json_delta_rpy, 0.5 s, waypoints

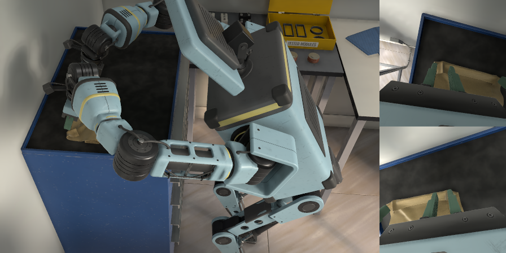R 642 -74 1020, 37 0 -93, -3 -100 -1, 24. L 640 99 1020, 37 1 -93, 1 -100 -1, 28. Base. Camera 221 958 1961, 3 -68 -73, -100 -7 3

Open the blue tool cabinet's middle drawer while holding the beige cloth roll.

{"right": {"position": {"x": -26.5, "y": 16.1, "z": 18.2}, "rotation": {"roll": 4.7, "pitch": 6.2, "yaw": -32.7}, "grip": 0.71}, "left": {"position": {"x": -93.6, "y": 67.1, "z": 30.7}, "rotation": {"roll": -0.2, "pitch": 3.8, "yaw": 0.0}, "grip": 0.45}}
